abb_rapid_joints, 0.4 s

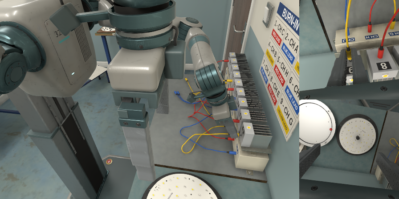R joints -22 132 31 121 -55 73 -135, 463 -332 473, 0 0 -100, 0 100 0, 128. L joints 72 13 -90 94 48 -84 83, 670 -21 159, 42 0 -91, 0 100 1, 11. Torso joints 832. Base. Camera 522 -538 720, -22 75 -62, 97 21 -9
T_ROB_R: MoveAbsJ [-22.1,132.4,31.2,121.1,-54.8,72.8,-134.6], vmax, fine, tool0;
T_ROB_R: g_MoveTo 128.0;
T_ROB_L: MoveAbsJ [72.4,13.4,-89.5,94.4,47.5,-84.3,82.7], vmax, fine, tool0;
T_ROB_L: g_MoveTo 11.0;
Set_torso [831.9];
Set_base [0.0,0.0,0.0];

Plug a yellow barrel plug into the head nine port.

T_ROB_R: MoveAbsJ [-22.4,132.5,31.2,120.8,-54.8,72.7,-134.8], vmax, fine, tool0;
T_ROB_L: MoveAbsJ [72.6,12.9,-89.1,91.6,48.0,-83.1,80.7], vmax, fine, tool0;
T_ROB_L: g_MoveTo 0.0;
